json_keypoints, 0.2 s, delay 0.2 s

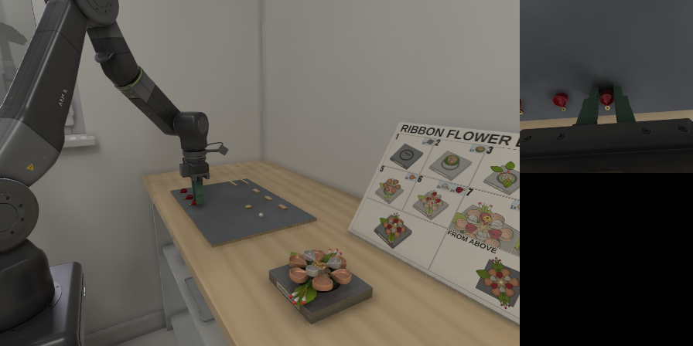R 483 250 28, 0 0 -100, 0 -100 0, 20. Base. Camera 247 -601 346, 45 85 -27, 88 -47 -1
{"arm": {"points": [482.5, 249.5, 148.4, 483.0, 269.6, 28.4, 483.1, 229.6, 28.3]}, "base": [0.0, 0.0, 0.000]}

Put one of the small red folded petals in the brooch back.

{"arm": {"points": [482.0, 249.1, 166.5, 482.4, 268.1, 46.5, 482.5, 230.4, 46.5]}, "base": [0.0, -0.1, 0.000]}
